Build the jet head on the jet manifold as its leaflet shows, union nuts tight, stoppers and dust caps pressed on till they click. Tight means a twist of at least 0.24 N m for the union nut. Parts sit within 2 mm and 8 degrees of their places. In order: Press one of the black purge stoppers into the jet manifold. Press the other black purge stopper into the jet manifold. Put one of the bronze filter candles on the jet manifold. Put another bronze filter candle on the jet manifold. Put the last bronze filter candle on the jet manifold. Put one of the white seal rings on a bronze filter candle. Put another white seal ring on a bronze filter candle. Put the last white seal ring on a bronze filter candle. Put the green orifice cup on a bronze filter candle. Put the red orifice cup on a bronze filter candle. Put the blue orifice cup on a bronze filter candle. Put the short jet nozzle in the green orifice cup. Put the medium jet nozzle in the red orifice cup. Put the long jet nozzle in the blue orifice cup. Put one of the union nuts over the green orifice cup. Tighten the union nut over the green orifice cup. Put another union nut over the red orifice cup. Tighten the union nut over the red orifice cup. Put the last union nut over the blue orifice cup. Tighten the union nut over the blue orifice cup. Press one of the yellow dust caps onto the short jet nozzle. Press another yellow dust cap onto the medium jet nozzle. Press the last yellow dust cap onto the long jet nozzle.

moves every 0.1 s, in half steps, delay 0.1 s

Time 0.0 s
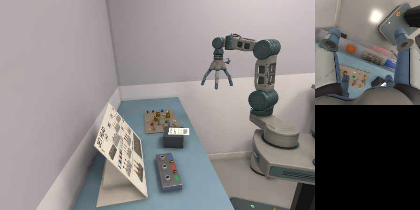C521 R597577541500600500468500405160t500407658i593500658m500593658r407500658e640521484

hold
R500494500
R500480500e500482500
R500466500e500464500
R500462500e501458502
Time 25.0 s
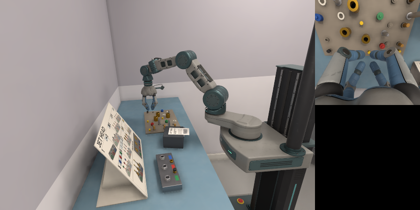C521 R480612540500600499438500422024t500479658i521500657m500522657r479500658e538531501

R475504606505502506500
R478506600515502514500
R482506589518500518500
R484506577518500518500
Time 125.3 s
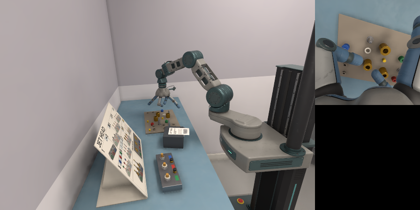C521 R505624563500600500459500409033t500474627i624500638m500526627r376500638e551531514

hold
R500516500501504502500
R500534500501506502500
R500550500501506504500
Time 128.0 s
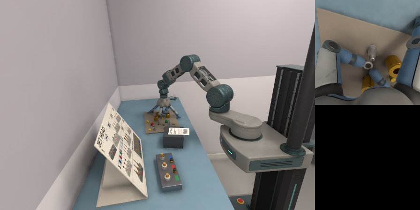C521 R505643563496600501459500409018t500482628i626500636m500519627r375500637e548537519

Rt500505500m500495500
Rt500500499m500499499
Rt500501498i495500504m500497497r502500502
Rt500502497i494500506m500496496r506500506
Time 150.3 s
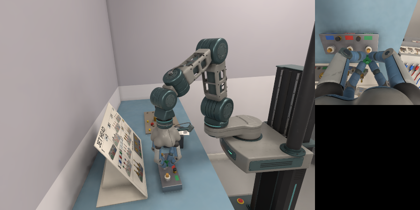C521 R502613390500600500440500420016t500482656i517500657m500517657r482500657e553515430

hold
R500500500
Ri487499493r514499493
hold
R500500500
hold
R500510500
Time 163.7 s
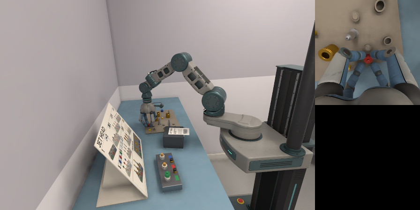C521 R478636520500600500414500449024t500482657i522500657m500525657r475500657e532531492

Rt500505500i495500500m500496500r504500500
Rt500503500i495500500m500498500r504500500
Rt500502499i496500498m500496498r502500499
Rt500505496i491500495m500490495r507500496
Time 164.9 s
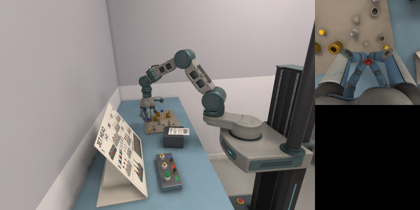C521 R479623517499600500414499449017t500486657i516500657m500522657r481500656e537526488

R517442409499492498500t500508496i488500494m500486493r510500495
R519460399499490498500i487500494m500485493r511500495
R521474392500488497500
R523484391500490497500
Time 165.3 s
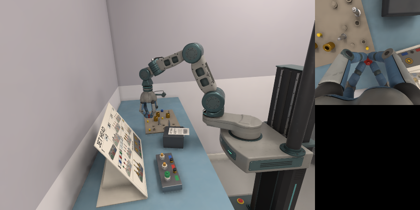C521 R482611500499600500417499443016t500486656i516500657m500522657r481500656e545518477

R523492391499490498500t500506497i490501495m500487494r508501497
R521496390499488498500t500507496i488501493m500485493r510501495e531488463
R520498391500488500500t500506497i490501494m500487494r509501496e527490464
R521500392499490498500t500507496i488501494m500485493r510501495
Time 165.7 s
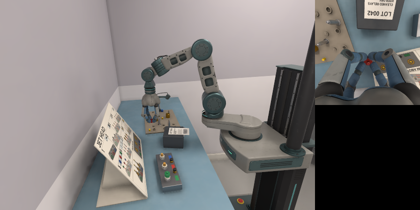C521 R487608476500600500422500437016t500486656i516500657m500522657r481500656e553515466

R521500390499490498500t500506497i490501495m500487494r509501496
R521500390499488498500t500505498i492501496m500488495r507501497
R523500391497488500500i492501496m500489495r506501497
R523500391497490500500i492501496r506501497
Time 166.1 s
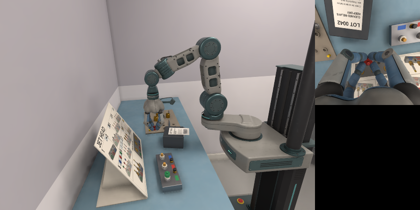C521 R491608453500600500428500431016t500486656i516500656m500522657r481500656e557513458

R521500392500490500500i492501496r506501497
R521502392500488500500t500506497i491501496m499487494r508501497
R521504392499488498500t500505497i492501496m499489495r507501497
R519506399499490498500i492501497m499489495r507501498
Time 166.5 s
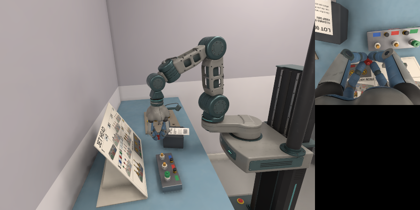C521 R496608430499600500433500425017t500486657i516500656m500522657r480500656e559513450

R516506420500492500500i492501496m499488495r506501497
R511506443t500505498i492501496m499488495r507501497
R507510459497496500500i492501496m499488495r507501497
R507512465497496500500i492501496m499488495r507501497
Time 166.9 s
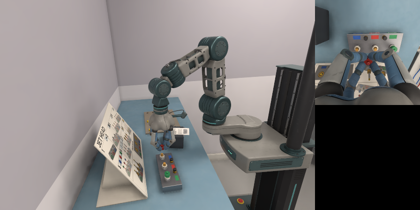C521 R500610413500600501438500422017t500486656i516500657m500522657r481500656e558513443

R505510478i492501496m499488494r506501497
R502504487i492501496m499488494r507501497
R502502496i492501496m499488494r507501497
Ri492501497m499488495r507501497
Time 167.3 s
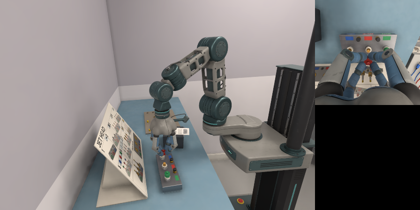C521 R501612407500600500439500421017t500486657i516500657m500522657r480500656e556513440

Ri492501497m499488495r507501497
R500500500i492502496m499488495r507501497
Ri492502496m499488495r507501497
Ri492502496m499488495r507502497
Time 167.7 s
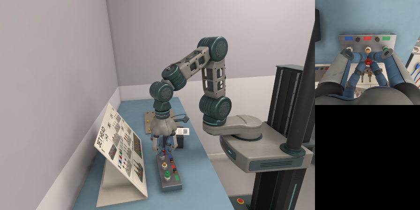C521 R501612407500600499439499421017t500486657i516500657m500522657r480500656e556513440

Ri493502496m499488494r507502497
R500510500i493502496m499488494r507502497
R501530502i493502496m499488494r507502497
R503542500i492502496m499488494r507502497
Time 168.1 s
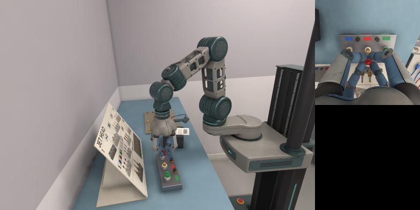C521 R501613407500600499439499421017t500486657i516500657m500522657r480500656e556514440

R503542500i492502496m499487494r507502496
R500534500t500506497i490502495m499486493r509502496
R500524500t500508496i489502494m499484492r510502495
R500514500t500506497i490502495m499486493r509502496
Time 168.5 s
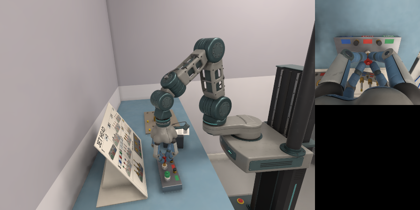C521 R501621407500600499439500421016t500486657i516500657m500522657r481500656e552514437

Rt500505498i493502497m499488495r507502498
Ri493502497m499488494r507502497
Ri493502497m499488494r507502497
Ri493502497m499488495r507502497
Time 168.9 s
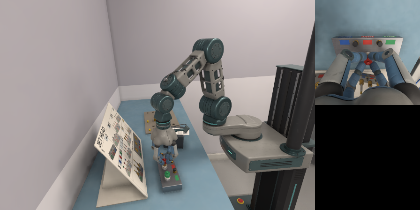C521 R501623407500600499439499421017t500486657i516500657m500522657r480500656e551515437

Ri493502497m499488495r507502497
R501502502i493502497m499488495r507502497
R500504503i493502497m499487494r507502497
R500506503i493502497m499487494r507502497
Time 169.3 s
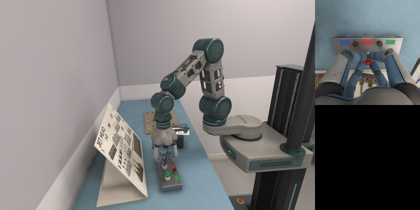C521 R501623407500600499439499421017t500486657i516500657m500522657r481500656e551515437

R500506500i493502497m498487494r507502497
R500506500i493502497m498487494r507502497
R500506500i493502497m498487494r507502497
R500504500i493502497m498487494r507502497
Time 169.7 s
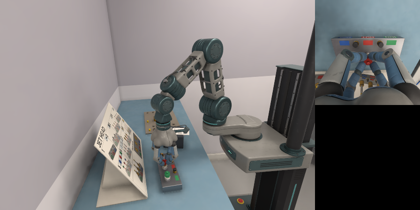C521 R501624407500600499439499421017t500486657i516500657m500522657r481500656e551515437

Ri493502497m498487494r507502497
Ri493502497m498487494r507502497
Ri493502497m498487494r507502497
R500500500i493502497m498487494r507502497
R500502500i493502497m498487494r507502497
R500504500i493502497m498487494r507502497
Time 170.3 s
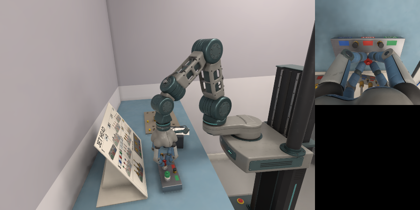C521 R501625407500600499439499421017t500486657i516500657m500522657r481500656e550515436

R500506500i493502497m498487494r507502497
R500508500i493502497m498487494r507502497
R500506500i493502497m498487494r507502497
Ri493502497m498487494r507502497
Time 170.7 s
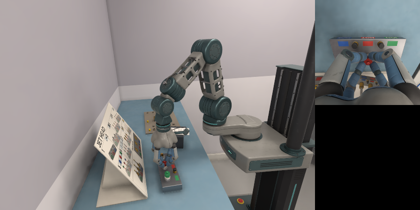C521 R501626407500600499439499421017t500486657i516500657m500522657r481500656e550515436

Rt500506497i491502495m498485493r508502496
Rt500507496i490502494m498484492r510502495
Rt500508496i488502494m498483492r511502495
Rt500506497i491502496m499487494r508502496
R500502500t500502499i497501499m499495498r503501499
Rt500499500i501500500m500501500r499500500
Rt500496500i503500500m500503500r497500500
Rt500495500i505500500m500505500r495500500
Rt500489500i509500500m500507500r492500500
Rt500492501m500505501r494500501
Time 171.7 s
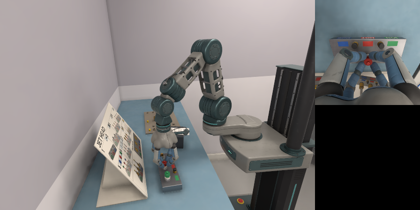C521 R501627407500600499439499421023t500483657i518500657m500524657r478500656e549515436

Ri505500501m500500501r499500501
Rm500497501
Rm500497500
hold
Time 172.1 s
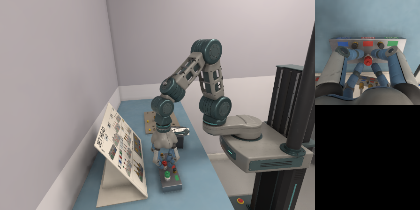C521 R501627407500600499439499421034t500475657i526500658m500528658r474500657e549515436

hold
R500488500
R501476502
R501462504
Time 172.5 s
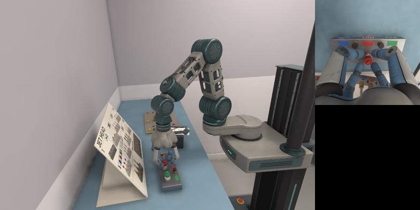C521 R501625407500600499439499421032t500475657i526500658m500526658r475500657e550515436

R499454511
R499456535
R501462565
R502472591
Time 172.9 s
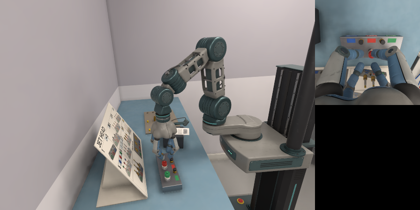C521 R501616412500600499439499421032t500475657i526500658m500526658r475500657e555514441

R500482605502498499500
R500490611
R501494612
R500496613
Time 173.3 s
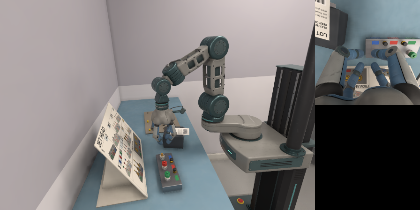C521 R501612435500600499440499420032t500475657i526500658m500526658r475500657e562513452

R500498613
R501500612
R501500612
R500500611
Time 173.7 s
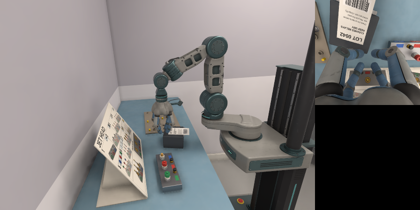C521 R501612459500600499440500420032t500475657i526500658m500526658r475500657e565513461

R498500612
R501500612
R501500612
R500500611
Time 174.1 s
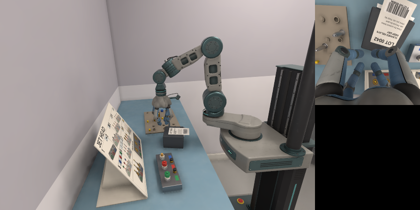C521 R501612483500600499440500420032t500475657i526500658m500526658r475500657e564513469

R500500611
R501500612
R501500612
R498500612
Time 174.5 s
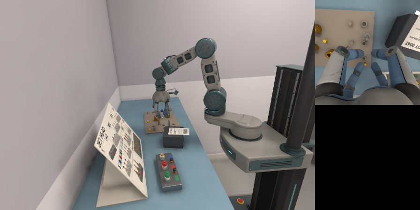C521 R501612506500600499440500420032t500475657i526500658m500526658r475500657e561514479

R498500612
R501500612
R501500612
R500500611
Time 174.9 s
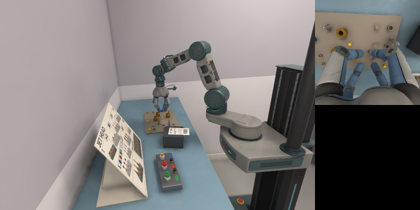C521 R501612530501600499440500420032t500475657i526500658m500526658r475500657e556518491

R500500611
R500502611
R501504612
R500504611
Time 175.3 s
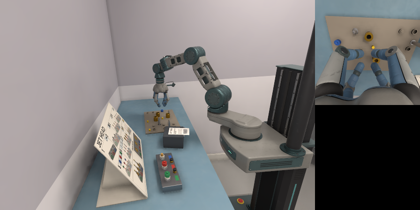C521 R501612554500600499440500420032t500475657i526500658m500526658r475500657e552525505

R499506606
R500510592
R500512574
R499512548
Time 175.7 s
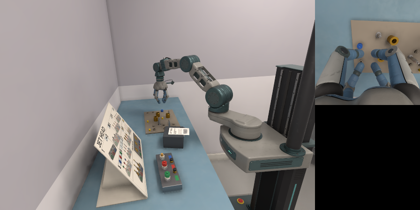C521 R501614575501600499440500420032t500475657i526500658m500526658r475500657e548538520

R498512528
R499508514
hold
hold
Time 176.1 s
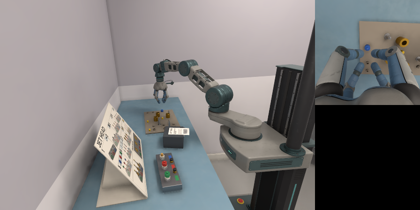C521 R501616581500600499440500420032t500475657i526500658m500526658r475500657e546545525

hold
hold
R500522500
R500546500
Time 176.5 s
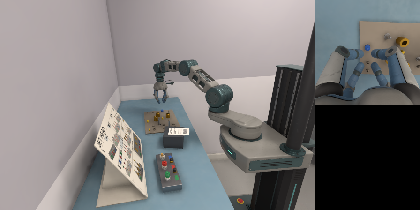C521 R501616581500600500440500420032t500475657i526500658m500526658r475500657e546545525

R500564500
R500568500
R502558499
R500544500
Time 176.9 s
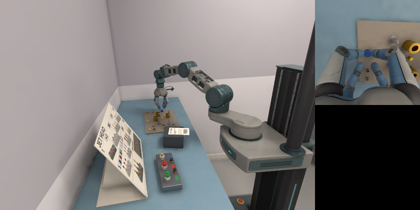C521 R501630581500600499440500420032t500475657i526500658m500526658r475500657e545548526

R500532500
R500522500
R500510500
hold
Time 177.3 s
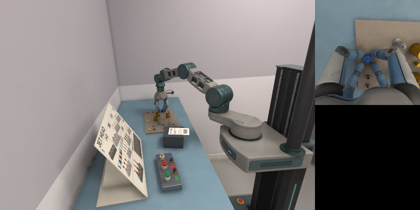C521 R501636581500600500440500420032t500475657i526500658m500526658r475500657e544550527

hold
Rt500505500i494500500m500494500r505500500
hold
Rt500505500i494500500m500494500r505500500
Rt500505500i494500500m500494500r505500500
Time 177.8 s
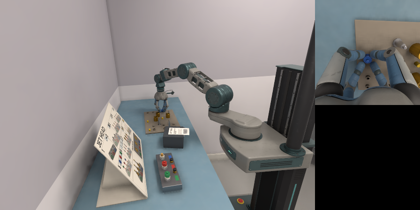C521 R501636581500600500440500420023t500479658i521500658m500522658r478500657e544550527

Rt500505500i494500500m500494500r505500500
Rt500505500i494500500m500494500r505500500
Rt500503498i495500497m500495497r504500498
Rt500506496i489500494m500489494r510500495
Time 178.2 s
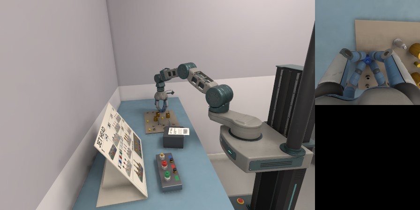C521 R501636581500600500440500420018t500482659i518500659m500519659r481500658e544550527

Rt500510494i484500490m500484490r515500491
Ri484500491m500484491r515500492
hold
hold
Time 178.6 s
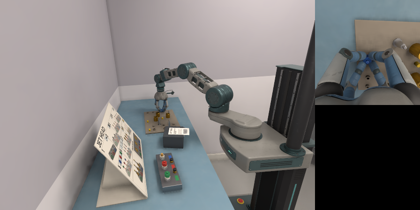C521 R501636581500600500440500420016t500482657i517500657m500517657r482500657e544550527

R500482500
R500458494
R500432482
R500418466
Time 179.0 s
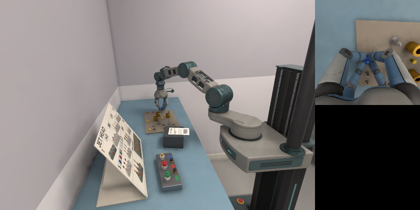C521 R501630580500600500440500420016t500482657i517500657m500517657r482500657e545548526

R497418442
R498430418
R496446400
R496462390e525438431
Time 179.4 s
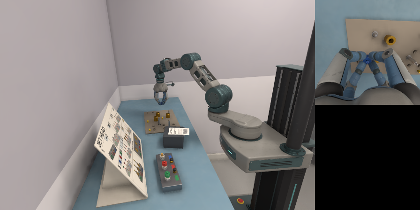C521 R501614566500600500440500420016t500482657i517500657m500517657r482500657e548534516

R497478386
R499488385
R495494383
R495498383
